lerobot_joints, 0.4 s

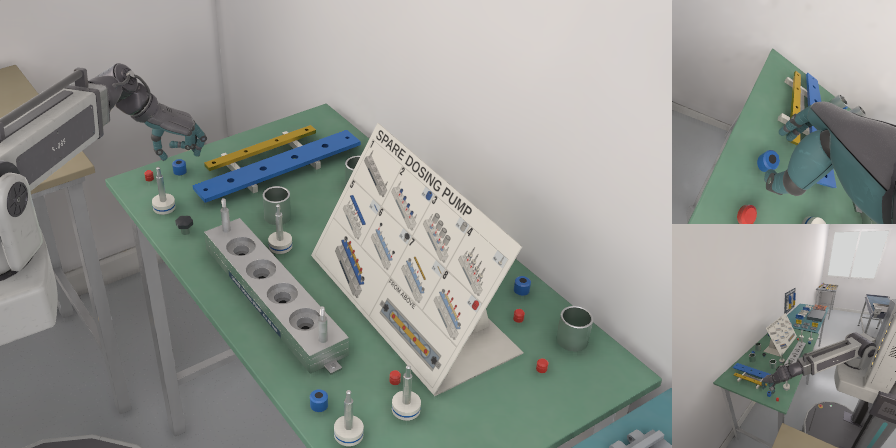R joints -45 80 27 -35 -62 69, 512 350 53, 0 0 -100, 98 -19 0, 55, tips 15 13 122, 24 83 123, 6 83 123, -9 32 78, -18 32 70. Torso joints 695. Base. Camera -15 -1318 1220, 38 68 -63, 87 -49 -1
{"j1.pos": -45.4, "j2.pos": 79.6, "j3.pos": 27.1, "j4.pos": -34.7, "j5.pos": -61.7, "j6.pos": 68.6, "grip.pos": 59, "thumb_x.pos": 15.0, "thumb_y.pos": 12.6, "thumb_z.pos": 121.8, "index_x.pos": 23.7, "index_y.pos": 82.6, "index_z.pos": 123.1, "middle_x.pos": 6.3, "middle_y.pos": 83.1, "middle_z.pos": 122.8, "ring_x.pos": -8.9, "ring_y.pos": 31.5, "ring_z.pos": 78.3, "little_x.pos": -18.3, "little_y.pos": 32.0, "little_z.pos": 70.0, "t1.pos": 694.5, "forward.pos": 0.0, "left.pos": 0.0, "turn_left.pos": 0.0}

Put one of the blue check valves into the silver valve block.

{"j1.pos": -45.5, "j2.pos": 77.1, "j3.pos": 28.2, "j4.pos": -35.6, "j5.pos": -59.7, "j6.pos": 70.5, "grip.pos": 34, "thumb_x.pos": 15.0, "thumb_y.pos": 23.5, "thumb_z.pos": 121.8, "index_x.pos": 23.7, "index_y.pos": 69.3, "index_z.pos": 123.1, "middle_x.pos": 6.3, "middle_y.pos": 67.9, "middle_z.pos": 122.8, "ring_x.pos": -9.0, "ring_y.pos": 31.6, "ring_z.pos": 77.9, "little_x.pos": -17.3, "little_y.pos": 32.3, "little_z.pos": 70.4, "t1.pos": 694.5, "forward.pos": 0.0, "left.pos": 0.0, "turn_left.pos": 0.0}
